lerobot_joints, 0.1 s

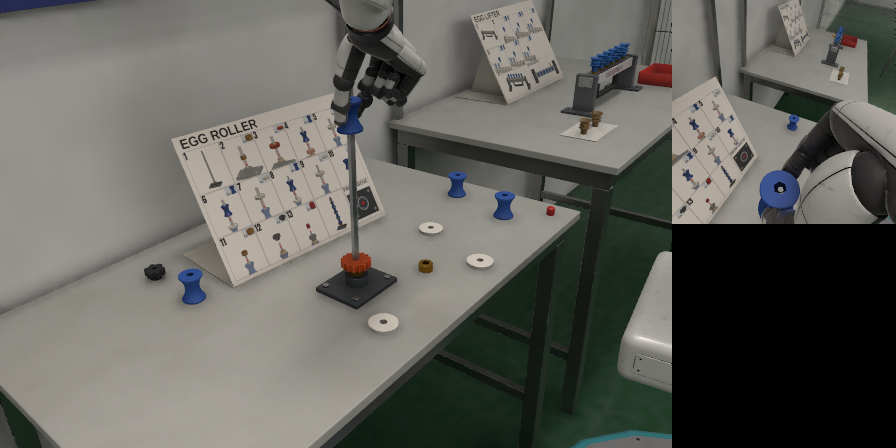R joints -34 17 80 -79 110 105, 639 171 338, 44 -4 -90, -8 -100 0, 11, tips 21 43 176, 22 87 178, 9 64 89, -15 61 79, -31 60 72. Torso joints 405. Base. Camera 99 982 617, 52 -73 -44, -83 -56 -5
{"j1.pos": -34.3, "j2.pos": 17.3, "j3.pos": 80.4, "j4.pos": -79.1, "j5.pos": 110.3, "j6.pos": 105.1, "grip.pos": 8, "thumb_x.pos": 21.0, "thumb_y.pos": 43.4, "thumb_z.pos": 176.0, "index_x.pos": 21.9, "index_y.pos": 87.1, "index_z.pos": 177.8, "middle_x.pos": 9.1, "middle_y.pos": 63.7, "middle_z.pos": 89.0, "ring_x.pos": -14.6, "ring_y.pos": 61.0, "ring_z.pos": 79.1, "little_x.pos": -31.2, "little_y.pos": 59.8, "little_z.pos": 72.0, "t1.pos": 405.0, "forward.pos": 0.0, "left.pos": 0.0, "turn_left.pos": 0.0}

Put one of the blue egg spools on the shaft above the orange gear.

{"j1.pos": -34.4, "j2.pos": 17.8, "j3.pos": 83.7, "j4.pos": -77.1, "j5.pos": 106.4, "j6.pos": 109.4, "grip.pos": 0, "thumb_x.pos": 23.2, "thumb_y.pos": 60.5, "thumb_z.pos": 171.4, "index_x.pos": 25.0, "index_y.pos": 70.1, "index_z.pos": 171.7, "middle_x.pos": 8.7, "middle_y.pos": 63.0, "middle_z.pos": 88.9, "ring_x.pos": -15.0, "ring_y.pos": 61.5, "ring_z.pos": 78.8, "little_x.pos": -30.5, "little_y.pos": 59.7, "little_z.pos": 72.0, "t1.pos": 405.0, "forward.pos": 0.2, "left.pos": 0.1, "turn_left.pos": 0.0}
